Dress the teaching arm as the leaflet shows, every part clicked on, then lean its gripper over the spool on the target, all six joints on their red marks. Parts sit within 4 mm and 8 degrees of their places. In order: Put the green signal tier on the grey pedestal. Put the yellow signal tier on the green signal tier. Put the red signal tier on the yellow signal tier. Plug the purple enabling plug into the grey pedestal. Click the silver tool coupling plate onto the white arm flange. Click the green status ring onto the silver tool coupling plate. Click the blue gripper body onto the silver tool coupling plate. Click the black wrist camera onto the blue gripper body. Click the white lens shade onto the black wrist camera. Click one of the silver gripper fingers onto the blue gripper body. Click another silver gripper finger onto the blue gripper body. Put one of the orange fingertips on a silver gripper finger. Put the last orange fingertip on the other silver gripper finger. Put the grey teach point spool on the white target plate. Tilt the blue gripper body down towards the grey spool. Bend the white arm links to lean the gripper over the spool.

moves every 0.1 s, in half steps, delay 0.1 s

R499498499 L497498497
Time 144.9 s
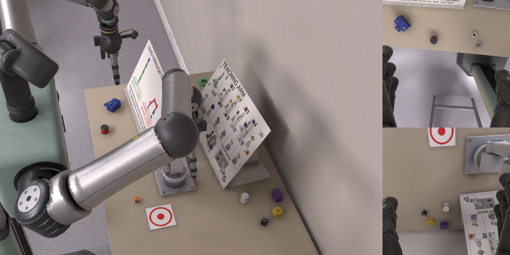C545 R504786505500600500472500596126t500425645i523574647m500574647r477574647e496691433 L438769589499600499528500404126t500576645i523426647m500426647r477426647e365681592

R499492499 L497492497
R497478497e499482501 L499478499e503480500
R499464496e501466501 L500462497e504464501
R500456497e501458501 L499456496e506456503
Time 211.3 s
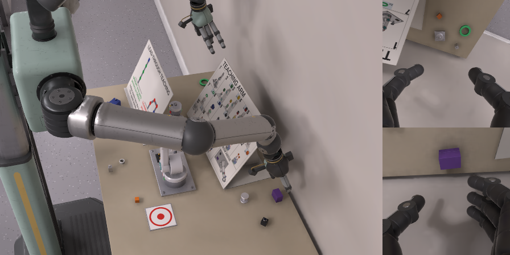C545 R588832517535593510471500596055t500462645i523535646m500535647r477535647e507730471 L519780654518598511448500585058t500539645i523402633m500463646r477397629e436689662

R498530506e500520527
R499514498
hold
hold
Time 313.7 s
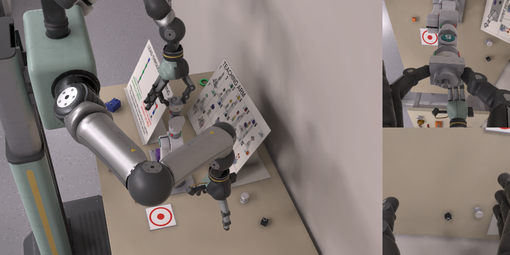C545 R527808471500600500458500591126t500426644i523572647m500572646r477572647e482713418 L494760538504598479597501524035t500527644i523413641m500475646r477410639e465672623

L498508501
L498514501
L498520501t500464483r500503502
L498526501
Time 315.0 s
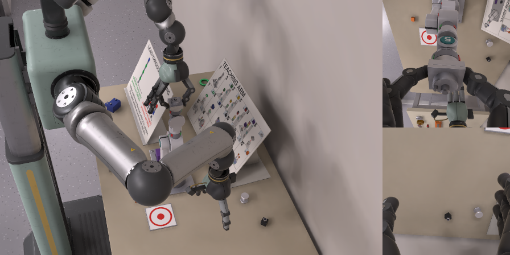C545 R527808471500600500458500591126t500426644i523572647m500572646r477572647e482713418 L494763538505598478597501524034t500526644i523411640m500474645r477417643e466674623

L498506499
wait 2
L498504501
L498500501
L498496501
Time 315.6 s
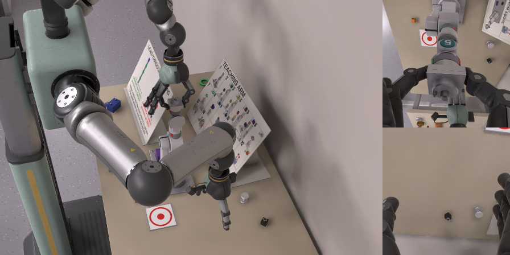C545 R527808471500600500458500591126t500426644i523572647m500572646r477572647e482713418 L494764539504598479597502524032t500525644i523411640m500476645r477418643e466675623

L498494501
Lt500468485i500501500m500547473r500502501
Lt500473489i500502501m500541480r500503501
Lt500478492i500504503m500533486r500505502
Lt500484495i500507504m500525491
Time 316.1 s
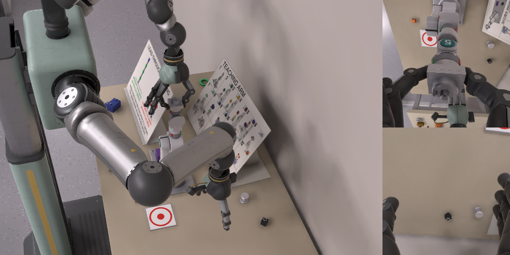C545 R527808471500600500458500591126t500426644i523572647m500572646r477572647e482713418 L494764539503598479597502524032t500526644i523412641m500476645r477419644e466674623

Li500504502r500503501
Li500501500
L498494501i500500499
Li500502501
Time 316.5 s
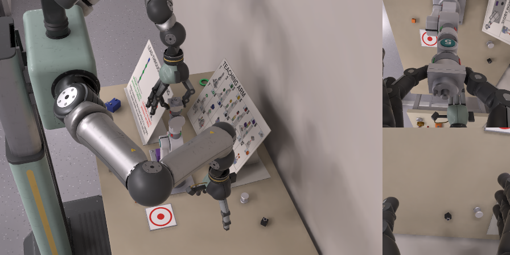C545 R527808471500600500458500591126t500426644i523572647m500572646r477572647e482713418 L494764538504598479597502524033t500526644i523417643m500475646r477424646e466674623

L498494499
Li500504502r500499499
Lt500479493i500502501m500531488
Lt500475491m500536484
Lt500470487i500501500m500543477r500499500
L498496501t500467485m500547473
L498498501t500483494m500526490
Lt500501500i500499500m500500501r500501500
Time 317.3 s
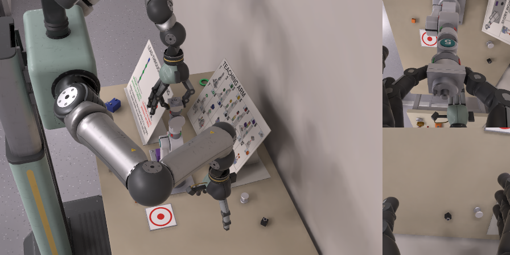C545 R527808471500600500458500591126t500426644i523572647m500572646r477572647e482713418 L494764538504598479597501524033t500526644i523422645m500475646r477422645e466674622

hold
Lt500501500m500499500
Lt500501500
Li500499499m500500499r500498499
Lt500505500i500496498m500496500r500495498
Lt500508500i500487492m500493500r500485492
Li500486492m500493500r500485492
Lt500504500i500485489m500496500r500486492
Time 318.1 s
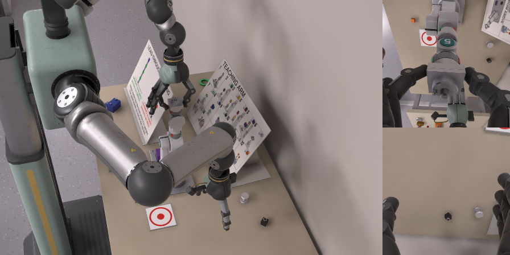C545 R527808471500600500458500591126t500426644i523572647m500572646r477572647e482713418 L494764538504598479597501524044t500532645i523416642m500470646r477418643e466674623

Li500489491m500499500r500489493
L498498501i500495496r500491493
L498494501i500497498r500494495
L498488501
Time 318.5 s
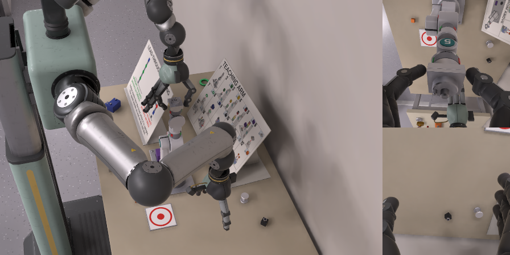C545 R527808471500600500458500591126t500426644i523572647m500572646r477572647e482713418 L494764538504598479597501524051t500535645i523403634m500466646r477401632e466674622

L498484501i500496496r500497497
L496484501i500496496
L496488501
L498492501r500497497
